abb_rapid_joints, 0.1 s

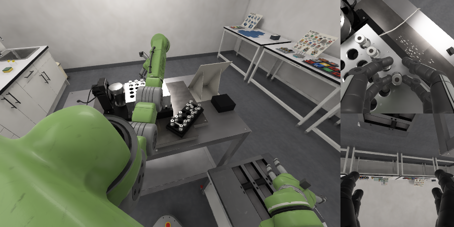R joints -21 -23 37 126 115 111 77, 500 -169 1178, 79 -22 -57, 28 96 0, 126, tips 18 -74 147, 18 74 147, -18 74 147, -18 -74 147. L joints 36 58 26 33 106 128 -79, 546 672 1238, -10 49 -87, 98 20 0, 14, tips 18 15 147, 18 -15 147, -18 -16 146, -18 16 147. Torso joints 835. Base. Head 42 46. Camera 94 56 1683, 52 46 -72, 67 -74 0
T_ROB_R: MoveAbsJ [-20.8,-22.5,36.7,126.0,114.6,111.1,76.6], vmax, fine, tool0;
T_ROB_R: g_MoveTo 126.1;
T_ROB_R: Set_thumb [18.4,-73.9,146.6];
T_ROB_R: Set_index [18.4,73.8,146.7];
T_ROB_R: Set_middle [-18.4,73.7,146.7];
T_ROB_R: Set_ring [-18.4,-73.8,146.7];
T_ROB_L: MoveAbsJ [35.6,58.0,26.4,32.6,106.3,128.3,-79.5], vmax, fine, tool0;
T_ROB_L: g_MoveTo 13.6;
T_ROB_L: Set_thumb [18.4,15.0,146.7];
T_ROB_L: Set_index [18.4,-14.7,146.6];
T_ROB_L: Set_middle [-18.4,-15.7,146.5];
T_ROB_L: Set_ring [-18.4,15.6,146.9];
Set_torso [834.7];
Set_base [0.0,0.0,0.0];
Set_head [42.0,46.0];

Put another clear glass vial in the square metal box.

T_ROB_R: Set_thumb [18.4,-73.8,146.7];
T_ROB_R: Set_index [18.4,73.6,146.7];
T_ROB_R: Set_middle [-18.4,73.6,146.7];
T_ROB_R: Set_ring [-18.4,-73.6,146.7];
T_ROB_L: MoveAbsJ [35.6,58.1,26.4,32.6,106.3,128.3,-79.5], vmax, fine, tool0;
T_ROB_L: g_MoveTo 25.4;
T_ROB_L: Set_thumb [18.4,21.5,146.7];
T_ROB_L: Set_index [18.4,-21.6,146.7];
T_ROB_L: Set_middle [-18.4,-14.6,144.4];
T_ROB_L: Set_ring [-18.4,14.1,143.9];
Set_base [0.1,0.0,0.0];
